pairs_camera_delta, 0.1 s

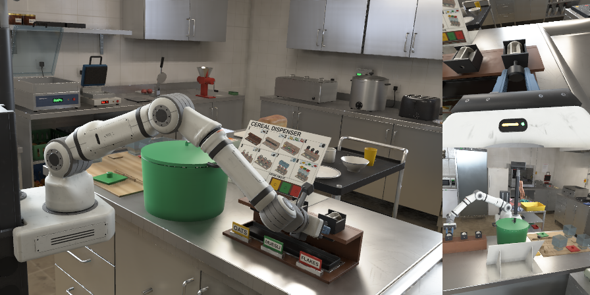R 273 223 1253, 61 28 74, 71 21 -67, 34. Base. Camera 641, 5 -97 -25

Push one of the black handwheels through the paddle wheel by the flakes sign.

position x=+8 y=-2 z=+7 rotation rx=+0.0 ry=+0.1 rz=+0.0 grip=-34 | base forward=+0 left=+0 turn_left=+0.0
